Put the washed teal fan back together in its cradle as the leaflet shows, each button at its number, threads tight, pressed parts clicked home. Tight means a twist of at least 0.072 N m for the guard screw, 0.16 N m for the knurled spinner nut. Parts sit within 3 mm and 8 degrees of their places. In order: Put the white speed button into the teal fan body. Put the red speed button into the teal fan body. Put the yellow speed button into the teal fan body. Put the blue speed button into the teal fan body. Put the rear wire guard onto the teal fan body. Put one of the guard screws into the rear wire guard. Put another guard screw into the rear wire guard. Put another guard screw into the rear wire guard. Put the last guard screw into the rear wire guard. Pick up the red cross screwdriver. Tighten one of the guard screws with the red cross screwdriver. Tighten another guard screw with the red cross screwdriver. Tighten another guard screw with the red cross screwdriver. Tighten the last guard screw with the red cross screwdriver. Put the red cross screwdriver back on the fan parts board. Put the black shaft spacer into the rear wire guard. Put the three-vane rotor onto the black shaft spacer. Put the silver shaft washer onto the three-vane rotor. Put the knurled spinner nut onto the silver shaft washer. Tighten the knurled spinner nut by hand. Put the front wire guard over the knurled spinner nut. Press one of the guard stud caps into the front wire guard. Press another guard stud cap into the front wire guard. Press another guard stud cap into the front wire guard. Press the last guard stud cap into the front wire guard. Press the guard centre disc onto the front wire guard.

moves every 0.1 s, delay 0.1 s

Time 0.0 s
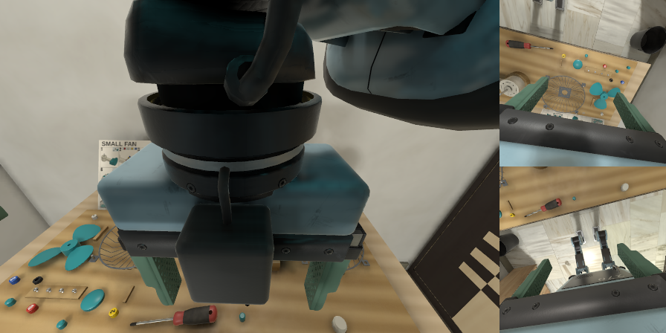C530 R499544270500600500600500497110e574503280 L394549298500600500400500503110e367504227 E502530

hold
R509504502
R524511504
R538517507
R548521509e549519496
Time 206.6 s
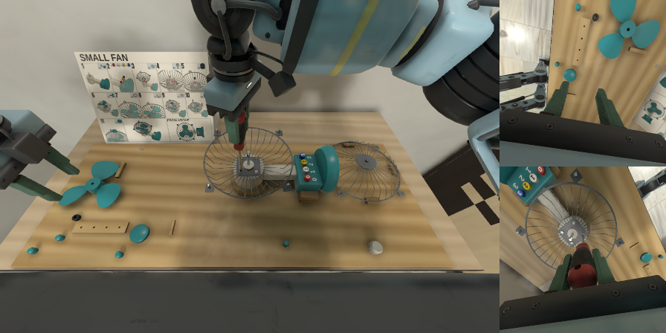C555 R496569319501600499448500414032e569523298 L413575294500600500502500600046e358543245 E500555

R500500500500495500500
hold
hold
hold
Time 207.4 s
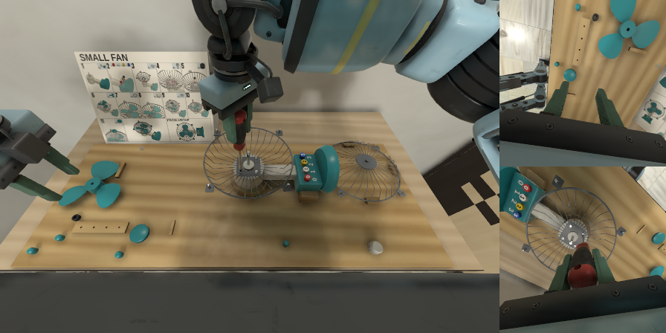C555 R496569319500600499430500428032e569522298 L413575294500600500502500600046e358542245 E500555

R500502500500522500500
R500502500500515500500
hold
hold
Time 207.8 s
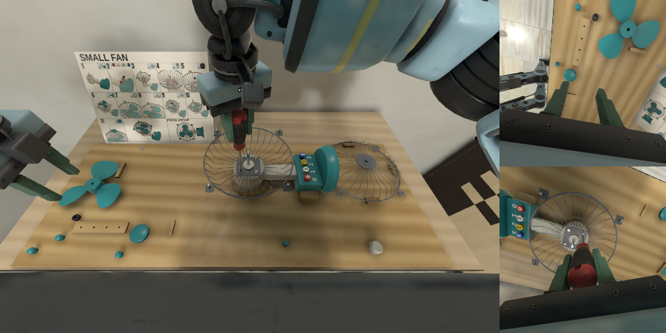C555 R496569319500600499413500450032e569522298 L413575294500600500502500600046e358543245 E500555

R500495500
R500489500500497500500
R500486500500478500500
R500489501500457500500
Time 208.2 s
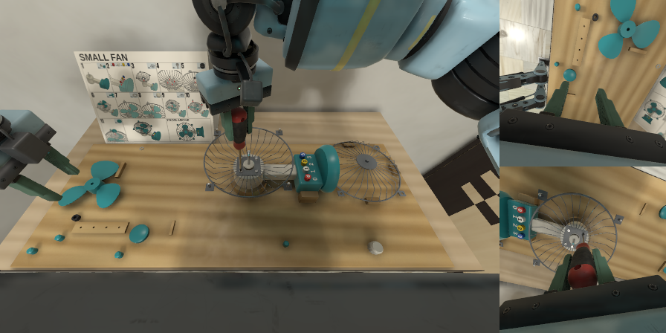C555 R496567318500600499414500450032e569521297 L413575294500600500502500600046e358542245 E500555

R500495504500446500500
R500499507500444500500
R500500508501444500500e497503501
R500500508501444500500e496502501
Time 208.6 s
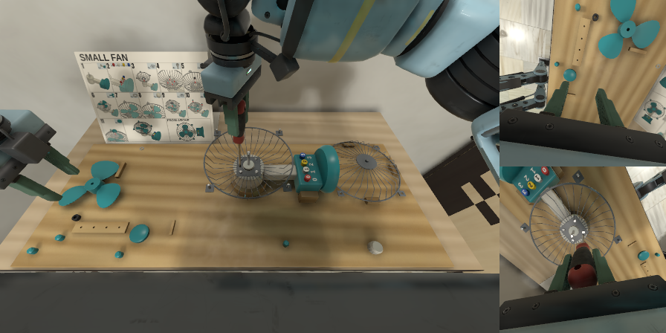C555 R496564320501600499469500405032e568522298 L413575294500600500502500600046e358542245 E500555

R500500508500444500500e496503501
R499501508500444500500
R499499508501444500500
R499500507501444500500
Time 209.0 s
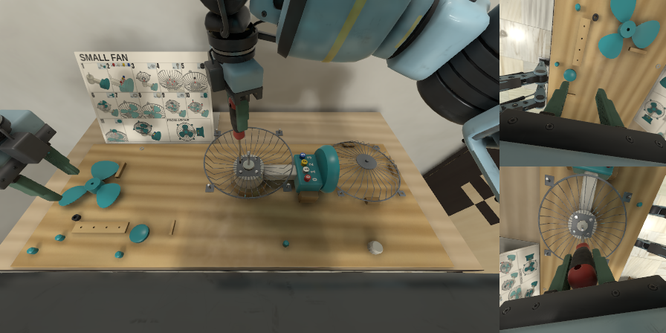C555 R496564323501600500539499408032e567524299 L413575294500600500502500600046e358542245 E500555

R499500507501444500500
R499500507500444500500
R499500507500444499500
R499500507501444499500
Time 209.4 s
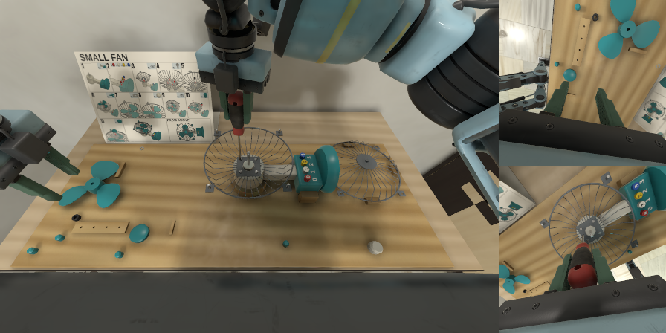C555 R496564326500600501595500467032e565526299 L413575294500600500502500600046e358543245 E500555

R499500507501444500500
R500499506500447500500
R500500504500467500500
R500500502500487500500
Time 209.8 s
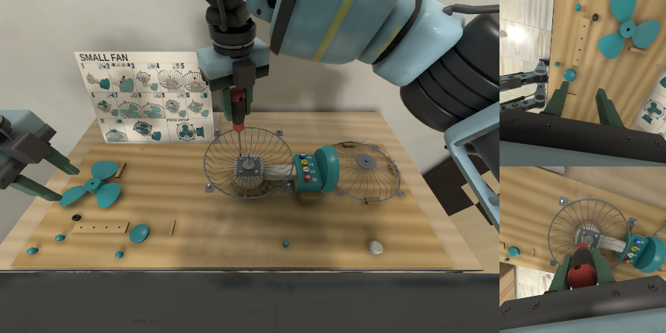C555 R495564330500600501583500555032e564527299 L413575294500600500502500600046e358543245 E500555

hold
hold
R500503499
R501506499
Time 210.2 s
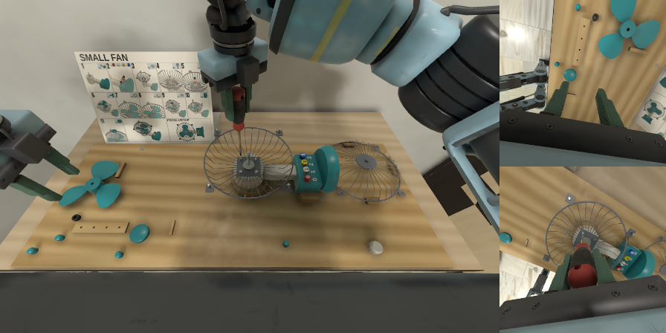C555 R495564330500600501576500564032e564527299 L413575294500600500502500600046e358543245 E500555

R501506500
R501505500
R500505500
R500505500
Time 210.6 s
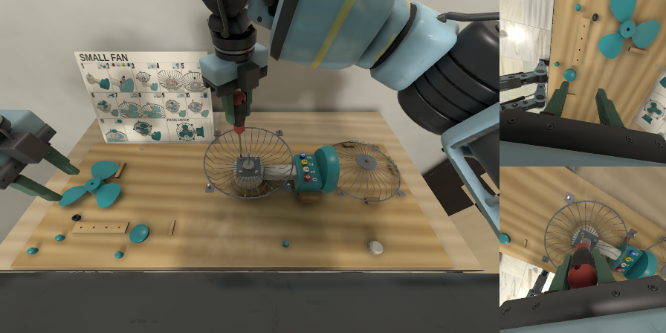C555 R496566330500600501577500564032e565529299 L413575294500600500502500600046e358542245 E500555

hold
hold
R500502500500524500500
R501502500500548500500
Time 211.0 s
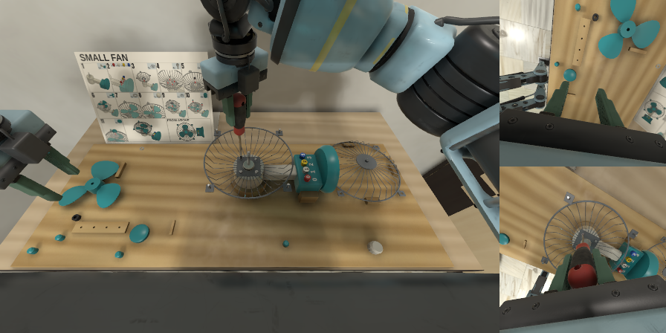C555 R496568330499600501577500564032e565529300 L413575294500600500502500600046e358543245 E500555

R501503500499559500500
R501503501499559500500
R501503500499560500500e499496500
R501503500499559500500
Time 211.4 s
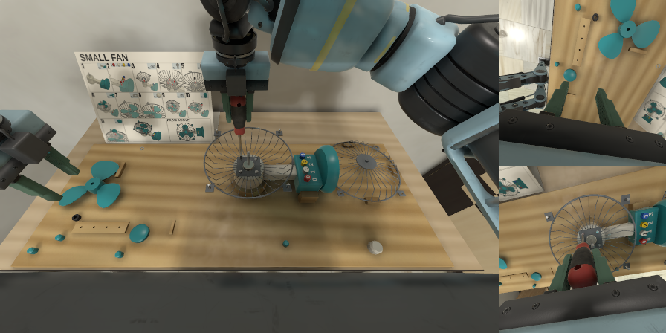C555 R496568330500600501600500492032e565529300 L413575294500600500502500600046e358543245 E500555

R501503500499559500500
R501503500499559500500
R500503499499559499500
R500503499499560500500
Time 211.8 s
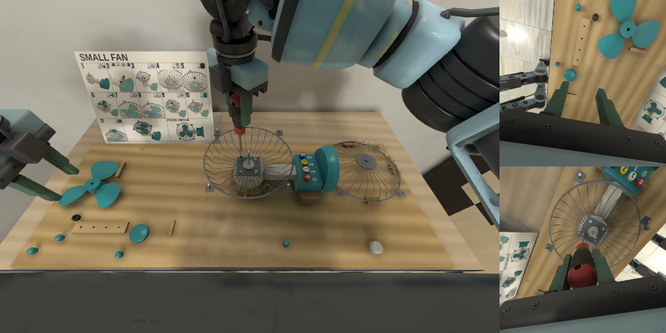C555 R496568330501600500558500419032e565527299 L413575294500600500502500600046e358542245 E500555

R501503499500560500500
R501503499499560500500
R500503499499559500500
R500503499499559500500
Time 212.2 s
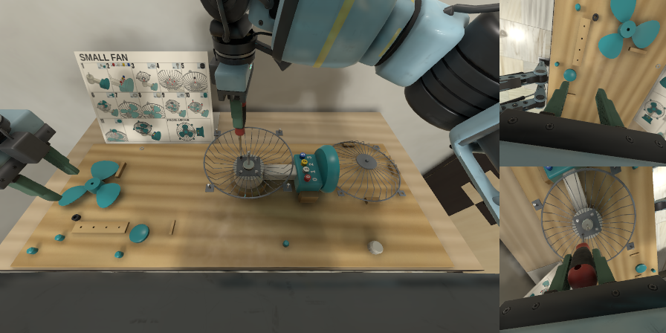C555 R496568330501600500486500401032e565526299 L413575294500600500502500600046e358542245 E500555

R500503499499560500500e501494499
R500503500499560500500
R499502500499559500500
R499502500499559500500
